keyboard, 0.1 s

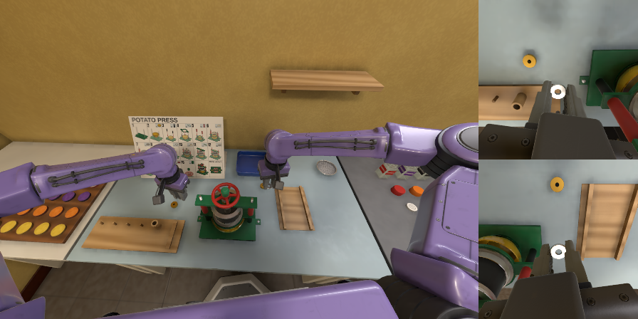R 114 518 329, 0 100 0, 99 0 16, 21. L -224 547 299, 0 100 0, 97 0 -25, 21. Base. Head -6 49. Camera 670, 0 75 66, 100 0 0

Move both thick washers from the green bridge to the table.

R> f21 w5 x21 L> a2 f20 w2 x21
